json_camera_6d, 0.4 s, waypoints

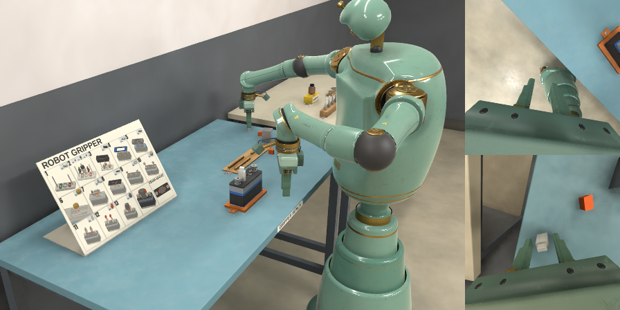R 78 -151 2318, 3 90 42, 1 42 -91, 41. L 151 96 1390, 1 91 41, 1 -41 91, 32. Base. Camera 845, -2 -91 -41
{"right": {"position": [0.078, -0.151, 2.318], "rotation": [1.000, -0.025, -0.006, 0.005, 0.425, -0.905], "gripper": 0.041}, "left": {"position": [0.151, 0.096, 1.390], "rotation": [-1.000, 0.005, 0.011, 0.008, -0.408, 0.913], "gripper": 0.032}, "base": [0.000, 0.000, 0.000]}

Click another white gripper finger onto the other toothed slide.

{"right": {"position": [0.078, -0.151, 2.318], "rotation": [1.000, -0.025, -0.009, 0.002, 0.423, -0.906], "gripper": 0.010}, "left": {"position": [0.151, 0.096, 1.390], "rotation": [-1.000, 0.005, 0.012, 0.008, -0.409, 0.913], "gripper": 0.032}, "base": [0.000, 0.000, 0.000]}
